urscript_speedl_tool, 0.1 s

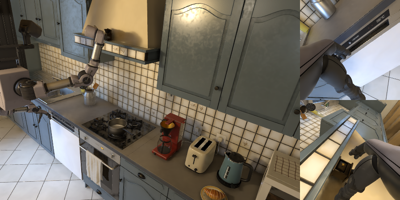R -337 218 1577, 60 18 78, -80 0 61, 96, tips 15 -12 123, 26 105 124, 5 106 125, -20 144 98, -43 118 90. L -995 1138 1798, 0 100 0, -61 0 -80, 96, tips 15 12 123, 26 -105 124, 5 -106 125, -16 -106 122, -40 -102 103. Base. Camera 2036, 4 41 91, 100 -9 0

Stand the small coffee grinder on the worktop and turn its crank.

speedl(in_tool([0.000, 0.000, 0.000, 0.00, 0.00, 0.00]), a=5) # right
rq_move(0) # right
set_thumb([0.000, 0.000, 0.000]) # right
set_index([0.000, 0.000, 0.000]) # right
set_middle([0.000, 0.000, 0.000]) # right
set_ring([0.000, 0.000, 0.000]) # right
set_little([-0.003, 0.007, -0.012]) # right
speedl(in_tool([0.000, 0.000, 0.000, 0.00, 0.00, 0.00]), a=5) # left
rq_move(0) # left
set_thumb([0.000, 0.000, 0.000]) # left
set_index([0.000, 0.000, 0.000]) # left
set_middle([0.000, 0.000, 0.000]) # left
set_ring([0.000, 0.000, 0.000]) # left
set_little([0.000, 0.000, 0.000]) # left
set_base([0.000, 0.000, 0.00])
